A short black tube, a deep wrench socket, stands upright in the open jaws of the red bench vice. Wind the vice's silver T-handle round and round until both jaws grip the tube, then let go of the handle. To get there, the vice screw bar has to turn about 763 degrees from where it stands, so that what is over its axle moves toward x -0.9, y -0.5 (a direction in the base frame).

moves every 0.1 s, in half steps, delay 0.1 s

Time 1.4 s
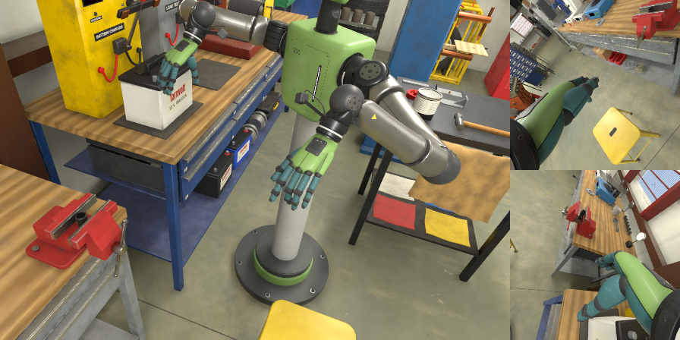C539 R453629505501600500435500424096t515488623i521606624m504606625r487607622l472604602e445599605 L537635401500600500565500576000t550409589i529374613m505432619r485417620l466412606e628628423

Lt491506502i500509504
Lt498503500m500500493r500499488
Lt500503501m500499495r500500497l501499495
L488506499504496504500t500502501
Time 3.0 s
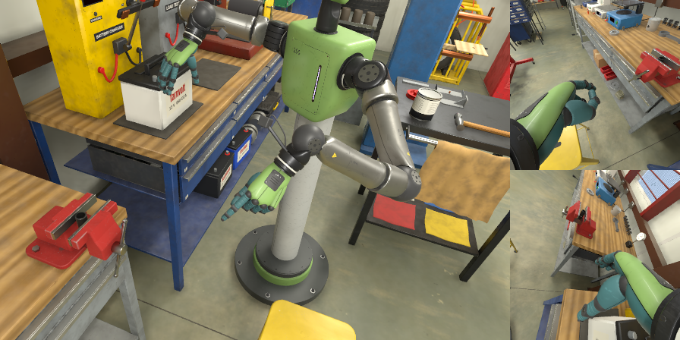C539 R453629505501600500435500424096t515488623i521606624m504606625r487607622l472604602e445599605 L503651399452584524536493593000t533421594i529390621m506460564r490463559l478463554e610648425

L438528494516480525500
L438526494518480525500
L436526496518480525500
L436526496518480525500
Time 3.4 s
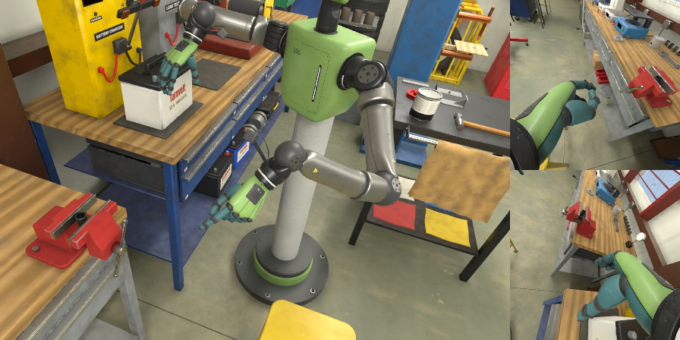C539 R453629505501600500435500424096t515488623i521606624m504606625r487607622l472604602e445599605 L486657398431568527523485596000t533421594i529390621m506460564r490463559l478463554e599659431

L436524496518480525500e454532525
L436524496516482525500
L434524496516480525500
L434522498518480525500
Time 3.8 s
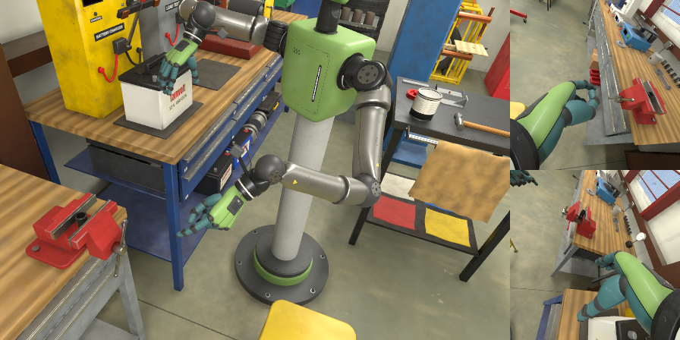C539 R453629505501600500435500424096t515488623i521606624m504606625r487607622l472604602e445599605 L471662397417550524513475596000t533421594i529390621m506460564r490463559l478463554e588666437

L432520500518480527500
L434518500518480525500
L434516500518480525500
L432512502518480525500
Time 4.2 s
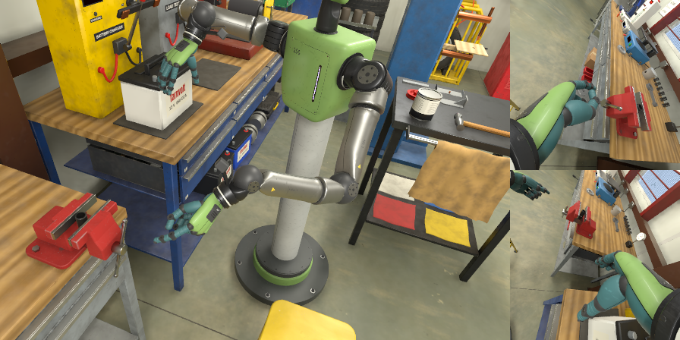C539 R453629505501600500435500424096t515488623i521606624m504606625r487607622l472604602e445599605 L456665396406530517505463593000t533421594i529390621m506460564r490463559l478463554e575672446

L432512504518480525500
L441510506515482521500e446500537
L454506505513486517500e463494520
L472502502507492510500e480492507
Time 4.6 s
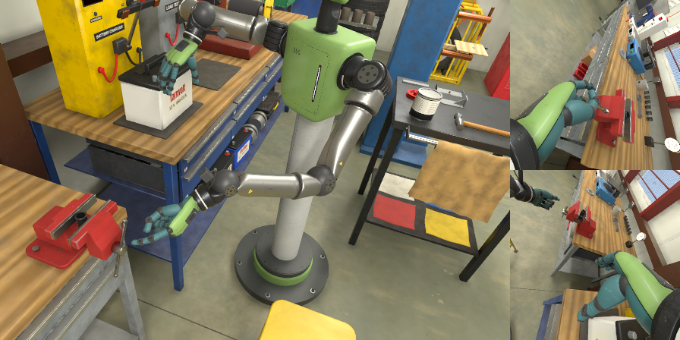C539 R453629505501600500435501424096t515488623i521606624m504606625r487607622l472604602e445599605 L442667397401511507501452588000t533421594i529390621m506460564r490463559l478463554e563672454

L488500501502496504500
L498498500500498502500
hold
hold
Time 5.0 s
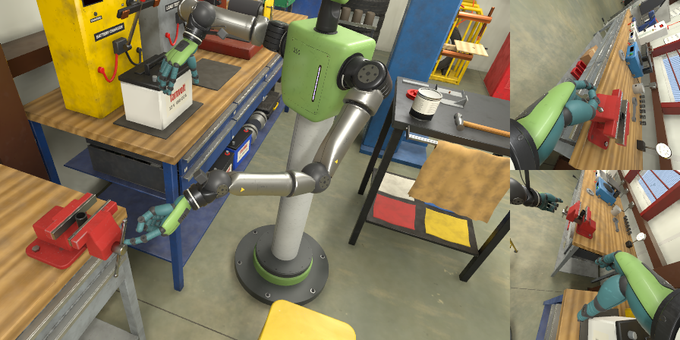C539 R453629505501600500435500424096t515488623i521606624m504606625r487607622l472604602e445599605 L440667397400507505500450587000t533421594i529390621m506460564r490463559l478463554e561672454

L488496505500502500500
L469490516500504502500
L459490519500506502500
L463498516
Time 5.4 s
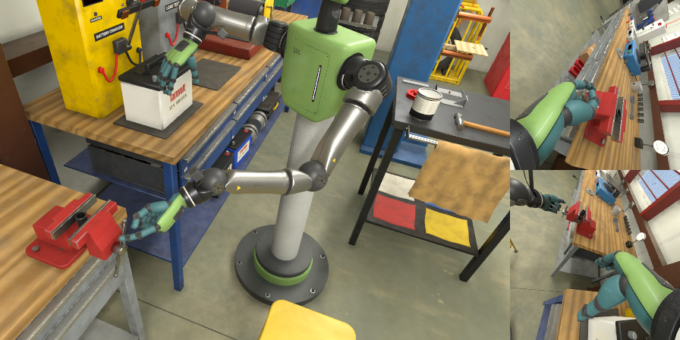C539 R453629505501600500435500424096t515488623i521606624m504606625r487607622l472604602e445599605 L434666400400506507503450587000t533421594i529390621m506460564r490463559l478463554e557669455

L477498509500502502500
L492500507
L504506526502502500500
L519520555506504498500e531532512
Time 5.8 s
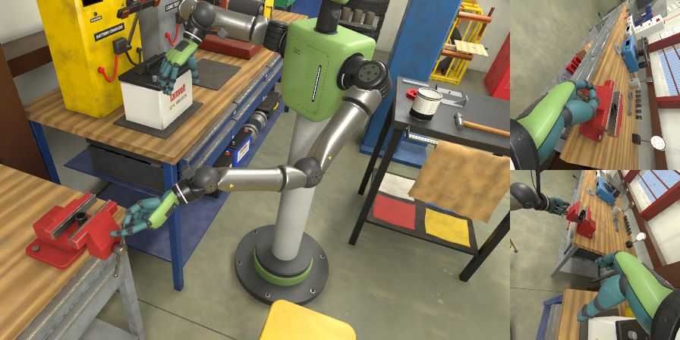C539 R453629505501600500435501424096t515488623i521606624m504606625r487607622l472604602e445599605 L432666403401506509505450586000t533421594i529390621m506460564r490463559l478463554e556669457

L524540560510504497500e542532505
L517562545514502495500t499501501e532526506
L507576518514500495500i494503502
L499580490512498495500i493501501
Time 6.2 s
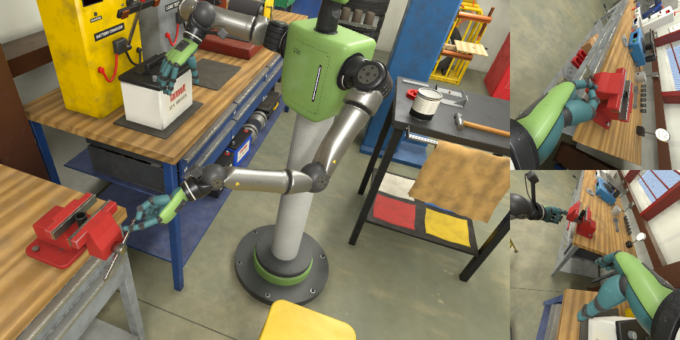C539 R453629505501600500435500424096t515488623i521606624m504606625r487607622l472604602e445599605 L435675412401507511505444583000t533422594i533393622m506460564r490463559l478463554e562675458

L487572459510496495500i493498500
L476564432506494494500i494496499
L492536437502494494500i496489496
L524500467500496498500i499483495
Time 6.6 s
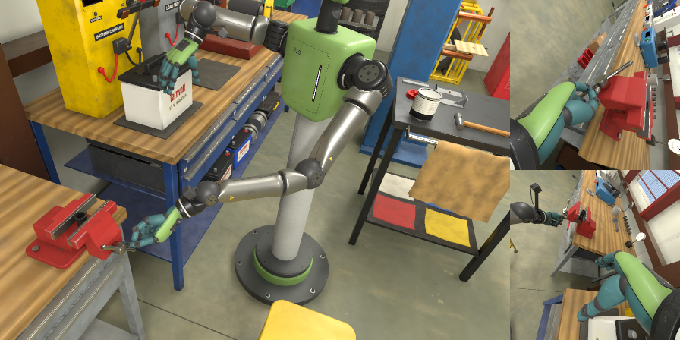C539 R453629505501600500435500424096t515488623i521606624m504606625r487607622l472604602e445599605 L432686403401510508500441581000t532422595i525403625m506460564r490463559l478463554e556670457

L536462472494496500500i501483494e533508478
L521434457488496503500i501487495
L489430451488498503500i503498499
L473444458490500503500i503502501
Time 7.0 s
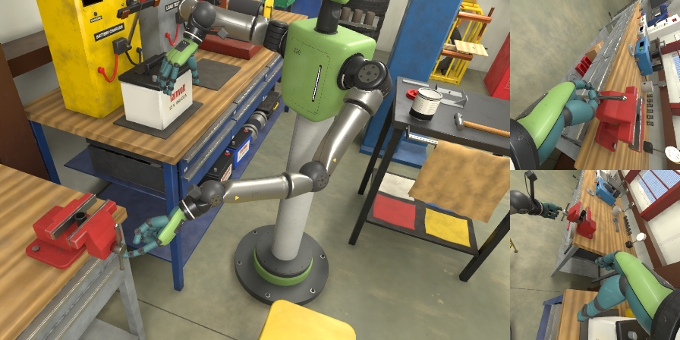C539 R453629505501600500435500424096t515488623i521606624m504606625r487607622l472604602e445599604 L436676396401509505499446584000t532422595i526386620m506460564r490463559l478463554e560670454

L463460478492502503500i503504502
L460480502496504504500
L476482533500506502500
L504474560500506502500
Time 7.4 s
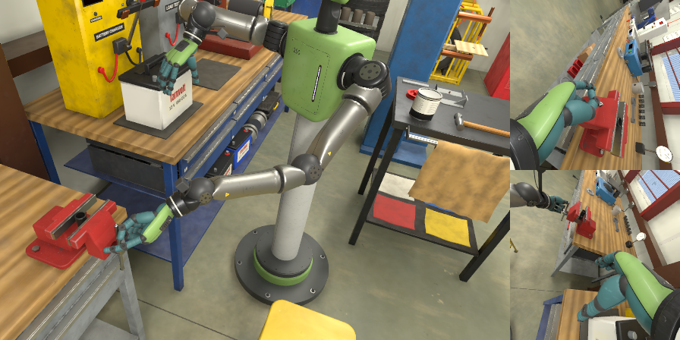C539 R453629505501600500435500424096t515488623i521606624m504606625r487607622l472604602e445599605 L429668394400507507503450586000t532421593i529390621m506460564r490463559l478463554e552662452

L519484575502506502500e537548516
L529510578508506500500e543550519
L524538570512504497500i497504502e535546524
L517562551512502495500i496505502
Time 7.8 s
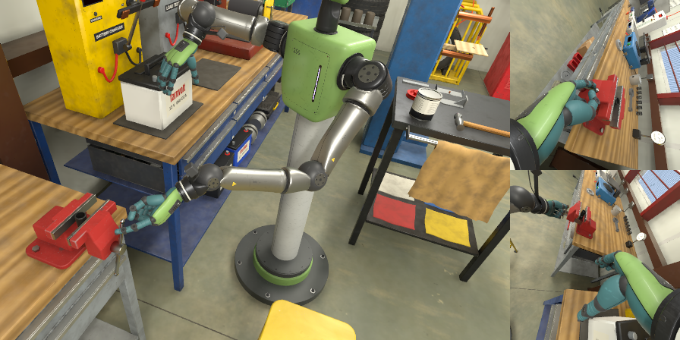C539 R453629505501600500435501424096t515488623i521606624m504606625r487607622l472604602e445599605 L434669409401506511506447584000t532422594i533386619m506460564r490463559l478463554e560672456

L507574520512500495500i496506502
L497578492512498495500i493505502
L486572461510496495500
L476566432506494494500i493498500
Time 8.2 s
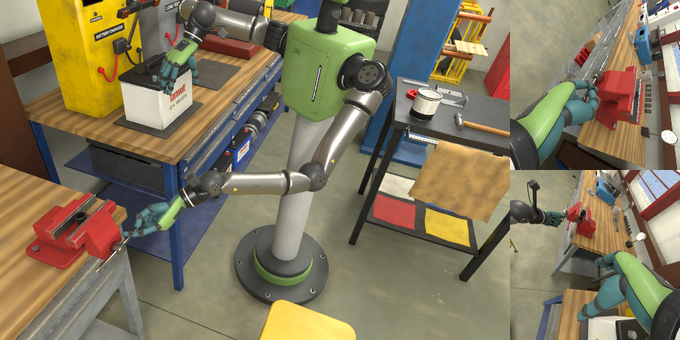C539 R454629505501600500435500424096t515488623i521606624m504606625r487607622l472604602e445599605 L433682409401508510504442581000t532422594i530401624m506460564r490463559l478463554e559673459

L480550437504494494500
L486530465i498482495
Li500480494
Li500487496
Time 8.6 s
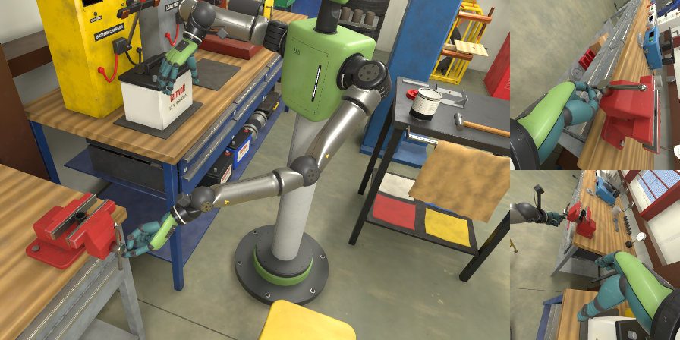C539 R453629505501600500435500424096t515488623i521606624m504606625r487607622l472604602e445599605 L430688401401510507500441581000t532422594i524394622m506460564r490463559l478463554e553667457

L502500498500500500500i500492497
L512496497i501492497
L534480500498498500500i503493497e541526493
L542458495494496502500i505494498e547526487
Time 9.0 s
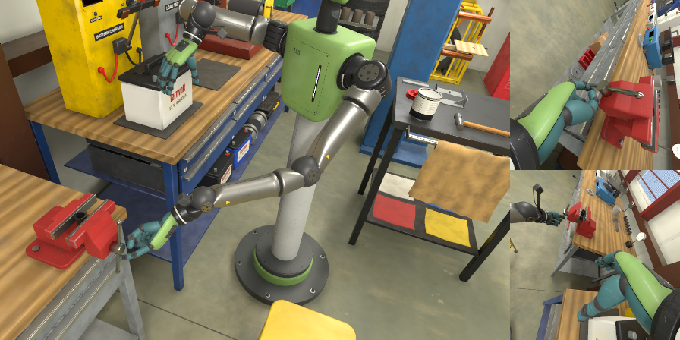C539 R453629505501600500435500424096t515488623i521606624m504606625r487607622l472604602e445599605 L431687401401510508500441580000t532422594i523389621m506460564r490463559l478463554e554668457

L526438472488496503500i505498499
L499432456486498503500i502504502
L477440456488500503500i501505502
L464454470492502503500i500504502
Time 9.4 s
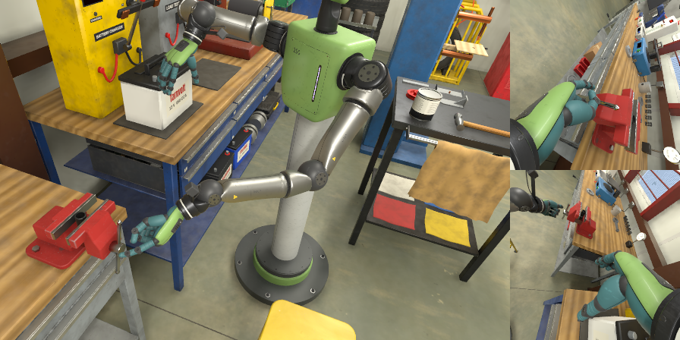C539 R453629505501600500435500424096t515488623i521606624m504606625r487607622l472604602e445599605 L434672393400508505500448586000t532422594i529388621m506460564r490463559l478463554e556665452

L460474496496504504500
L471482522498504504500i500501500
L497480552500504502500
L515480575502506502500e535546514
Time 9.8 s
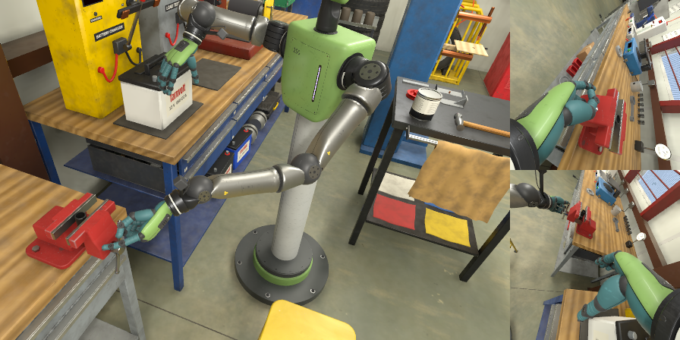C539 R453629505501600500435501424096t515488623i521606624m504606625r487607622l472604602e445599604 L429667397400506508504450587000t532420592i529390621m506460564r490463559l478463554e553663453

L525502584506506500500t500503503
R500500500 L528530572510504499500
L519554551512502497500
L510572529514502495500i497504502
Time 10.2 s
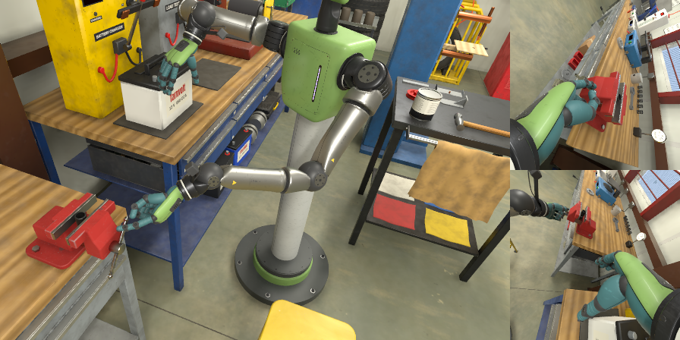C539 R453629505501600500435501424096t515488623i521606624m504606625r487607622l472604602e445599605 L433669410401506511506447584000t533422594i534387620m506460564r490463559l478463554e559671456

L502578500512498493500t500499500i496503502
L492576469510496493500i495500501
L480566441506494494500i495497499
L486548433504494496500i495492498
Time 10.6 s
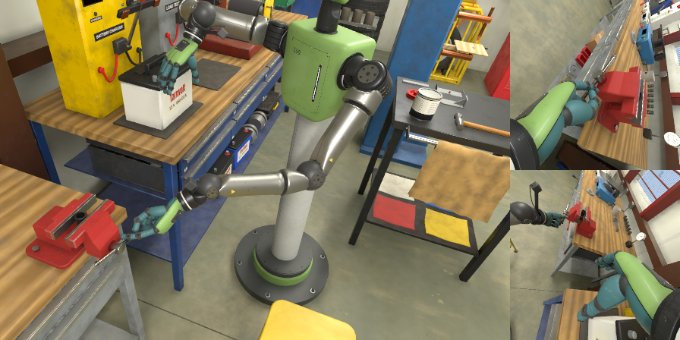C539 R454629505501600500435500424096t515488623i521606624m504606625r487607622l472604602e445599605 L431683407401509509502442582000t533422595i530404626m506460564r490463559l478463554e556671459

L515514459502496498500i496486496e507488478
L536476474498496500500i497482495
L528444464490496501500i499484494
L501430450488498503500i501488495
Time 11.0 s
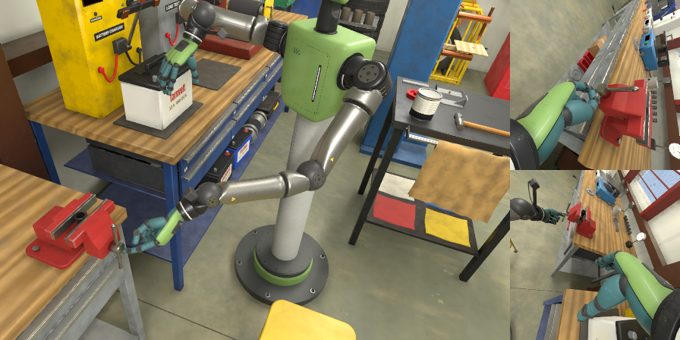C539 R454629505501600500435500424096t515488623i521606624m504606625r487607622l472604602e445599604 L435680399401509506499444583000t533422594i524390621m506460564r490463559l478463554e559670455

L475436454488500503500i504497499
L468456470492500503500i504502501
L462474496496502504500
L471484522498504502500i501503501
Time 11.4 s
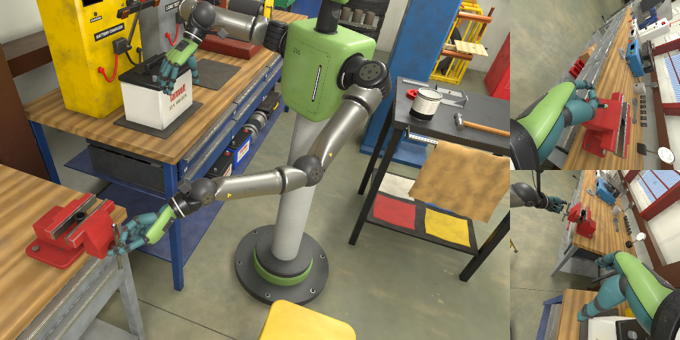C539 R453629505501600500435500424096t515488623i521606624m504606625r487607622l472604602e445599605 L430670392400507505501450586000t533422594i528388621m506460564r490463559l478463554e553663452

L497478552500506502500e514520507
L515478575502508502500t500502502e535544510
L527502578506506500500e541552521
L526530572510504499500e536550526
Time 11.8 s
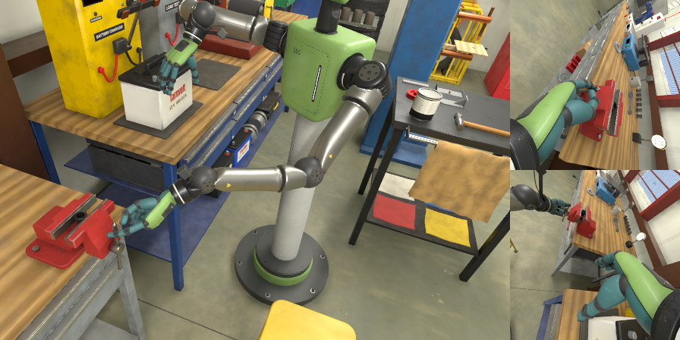C539 R453629505501600500435501424096t515488623i521606624m504606625r487607622l472604602e445599605 L431666405401506510506449586000t533422594i533384618m506460564r490463559l478463554e557668454

L518556557512502497500i496505502
L510570531514500495500i496505502
L500576498514498495500i494505502
L490576469510496495500i493503502
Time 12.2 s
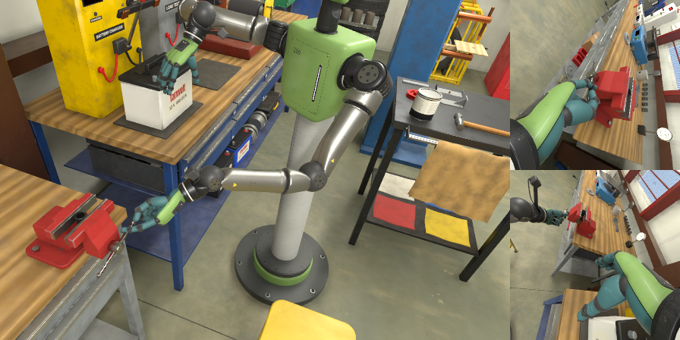C539 R453629505501600500435500424096t515488623i521606624m504606625r487607622l472604602e445599605 L433678412401507511505443582000t533422595i533394622m506460564r490463559l478463554e559674459

L480568441506496494500i493500501
L478556433504494494500i495497500
L485536455i496490498
Li499485496
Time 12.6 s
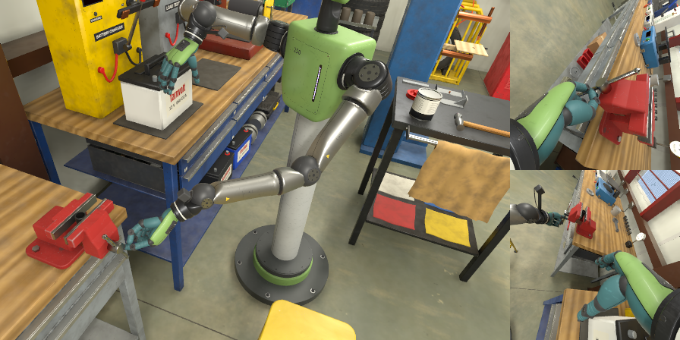C539 R453629505501600500435500424096t515488623i521606624m504606625r487607622l472604602e445599605 L429688402401510507500441581000t533422595i525403626m506460564r490463559l478463554e552667458

L500504494i500487496
Li500491497
L508496499i501490496
L530480502498500500500i501490496e537522490
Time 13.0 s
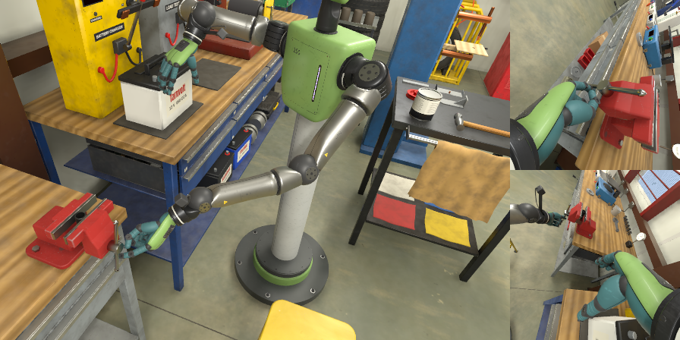C539 R453629505501600500435500424096t515488623i521606624m504606625r487607622l472604602e445599605 L429688401401510508501441580000t533422595i523393623m506460564r490463559l478463554e552667457

L544460495494498500500i505490496e549528487
L528440472490496503500i506492497e525502482
L499432458488498505500i504503501e496474476
L477436454486500503500i501506502e471456476
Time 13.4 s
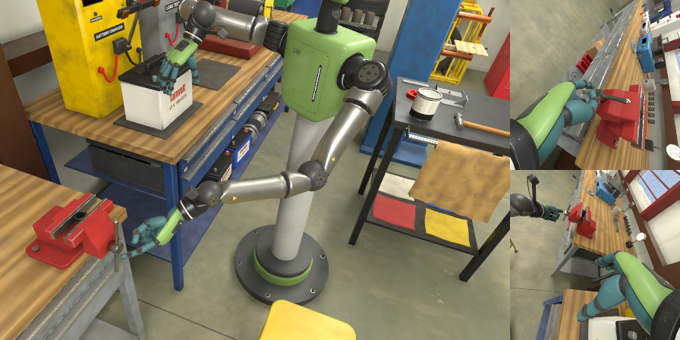C539 R453629505501600500435500424096t515488623i521606624m504606625r487607622l472604602e445599605 L434676396401508506500446584000t533422595i529384619m506460564r490463559l478463554e558667453

R500500500 L466454468490500503500e463454486
L460472494496502504500i500503501
L469482520498504502500
L495478548500506502500
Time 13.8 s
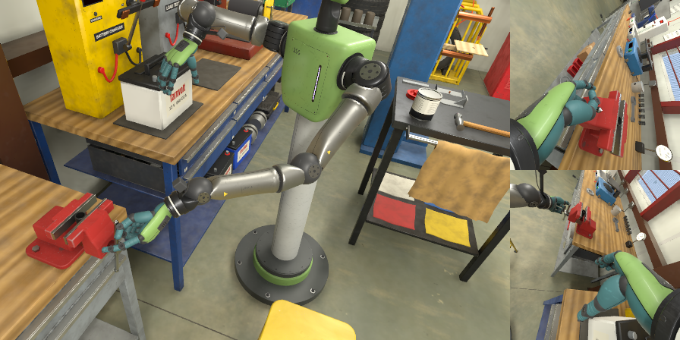C539 R453629505501600500435501424096t515488623i521606624m504606625r487607622l472604602e445599605 L427669393400507507503450586000t533421594i529390621m506460564r490463559l478463554e551660451

L513476573502506502500
L523498586504506500500
L525528574508504499500t500503503
L521554555512504497500t500501501i497502501e529538522
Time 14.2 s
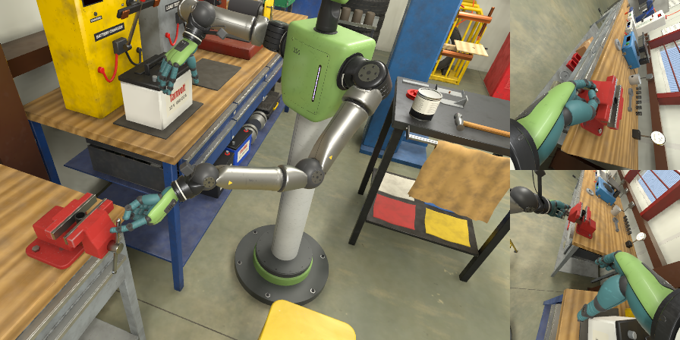C539 R453629505501600500435501424096t515488623i521606624m504606625r487607622l472604602e445599605 L431668409401506511506448585000t533422595i534387619m506460564r490463559l478463554e557670456

L512572535514500495500i496503502e519526517
L502582506514498495500i493502502
L493582484514498495500i493501501
L486570461510496495500i492498499
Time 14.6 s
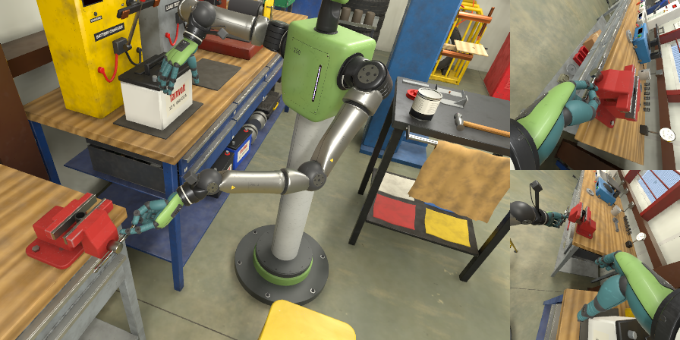C539 R453629505501600500435500424096t515488623i521606624m504606625r487607622l472604602e445599605 L431681412401508511505442581000t533423595i532396624m506460564r490463559l478463554e558673459

L483552449506494494500i495494498
L483532449502496496500i496491497
L489516457500498498500i498488496
hold
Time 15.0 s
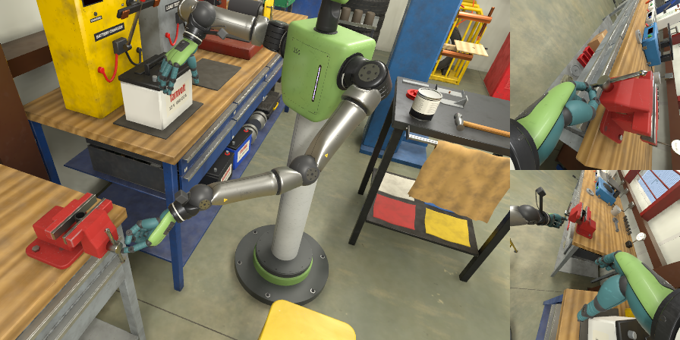C539 R453629505501600500435500424096t515488623i521606624m504606625r487607622l472604602e445599605 L428688403401509509502441581000t533423595i524399624m506460564r490463559l478463554e551666457

L501504488i500488496
Li502487496
Li503486495
L504506494i504486495
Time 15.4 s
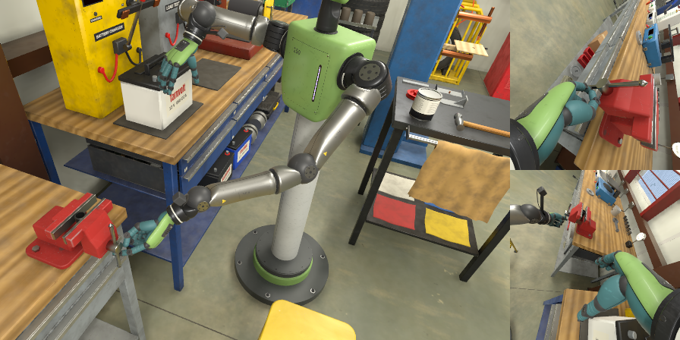C539 R453629505501600500435500424096t515488623i521606624m504606625r487607622l472604602e445599605 L427688402401510508501441580000t533423595i522398624m506460564r490463559l478463554e551665457

L512508503500500500500i505485494
L526510508i506484494
L544506499i506487494
L567504486i506488494e567536482
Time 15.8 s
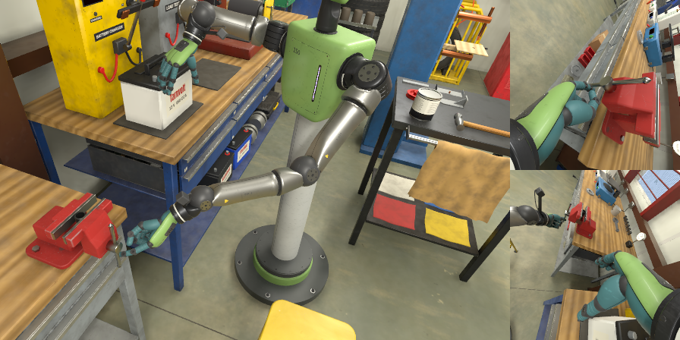C539 R453629505501600500435500424096t515488623i521606624m504606625r487607622l472604602e445599605 L432689404401510509501440580000t533423595i525389621m506460564r490463559l478463554e556670458

L590498478i507490494e592538474
L603492486i501505502e604538476
L602484496i499508504e605534484
L588484503e589524489
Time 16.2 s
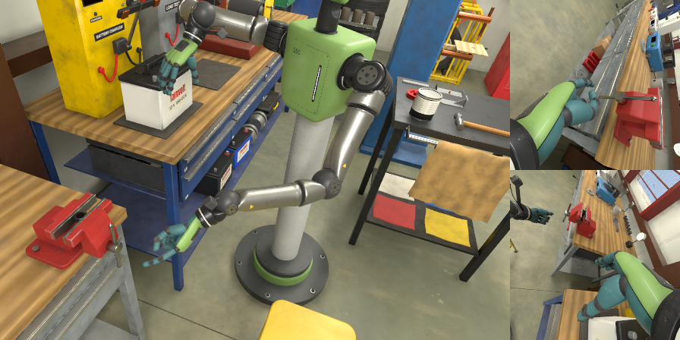C539 R453629505501600500435500424096t515488623i521606624m504606625r487607622l472604602e445599605 L452687401401510508500441580000t533423595i530385619m506460564r490463559l478463554e577678453

L550490503i499505502
Li499503501
hold
hold
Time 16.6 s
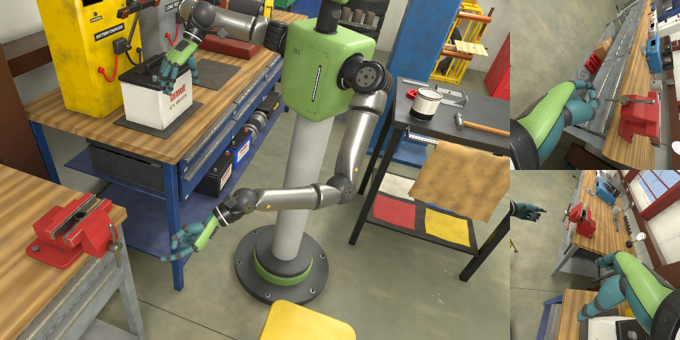C539 R453629505501600500435501424096t515488623i521606624m504606625r487607622l472604602e445599605 L458686401401510508501441580000t533423595i529390621m506460564r490463559l478463554e583680453

hold
hold
hold
hold
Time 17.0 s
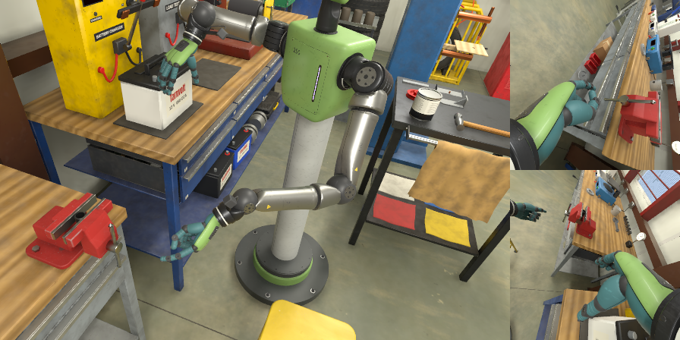C539 R453629505501600500435500424096t515488623i521606624m504606625r487607622l472604602e445599605 L458686401401510508501441580000t533423595i529390621m506460564r490463559l478463554e583680452

hold
hold
hold
hold
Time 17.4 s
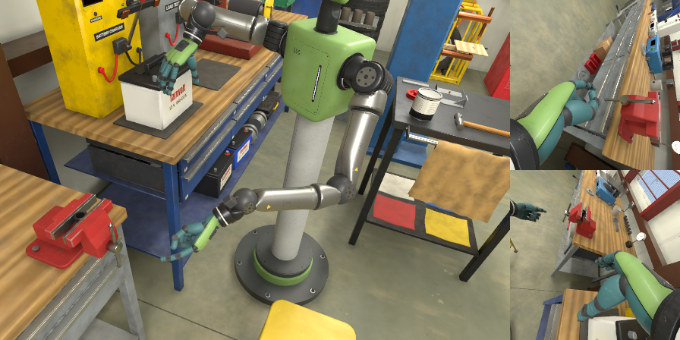C539 R453629505501600500435500424096t515488623i521606624m504606625r487607622l472604602e445599605 L458686401401510508501441580000t533423595i529390621m506460564r490463559l478463554e583680452

done
